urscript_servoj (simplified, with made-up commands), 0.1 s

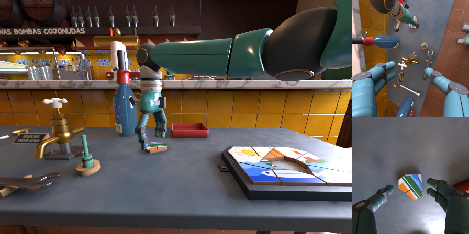R joints 104 17 -62 65 74 -95 88, 541 83 38, 2 1 -100, 93 -36 1, 69, tips 0 -44 146, 12 42 147, -12 42 146. L joints 126 94 -50 132 -69 103 -103, 381 245 334, 44 2 -90, -90 -9 -44, 61, tips 0 40 146, 12 -38 146, -12 -38 147. Torso joints 402. Base. Camera 192 2 183, 98 2 -21, 2 -100 0
right: servoj([1.8107, 0.2971, -1.0815, 1.1346, 1.2919, -1.6565, 1.5377])
right: rq_move(115)
right: set_thumb([0.000, -0.044, 0.146])
right: set_index([0.012, 0.042, 0.147])
right: set_middle([-0.012, 0.042, 0.146])
left: servoj([2.2011, 1.6357, -0.8661, 2.3046, -1.2076, 1.7978, -1.7924])
left: rq_move(132)
left: set_thumb([0.000, 0.040, 0.146])
left: set_index([0.012, -0.038, 0.146])
left: set_middle([-0.012, -0.038, 0.147])
set_torso([0.402])
set_base([0.000, 0.000, 0.0000])

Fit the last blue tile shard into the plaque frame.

right: servoj([1.8126, 0.2881, -1.0831, 1.1121, 1.2965, -1.6609, 1.5226])
left: servoj([2.2007, 1.6363, -0.8657, 2.3049, -1.2072, 1.7967, -1.7927])
left: rq_move(131)
left: set_thumb([0.000, 0.039, 0.146])
left: set_index([0.012, -0.039, 0.146])
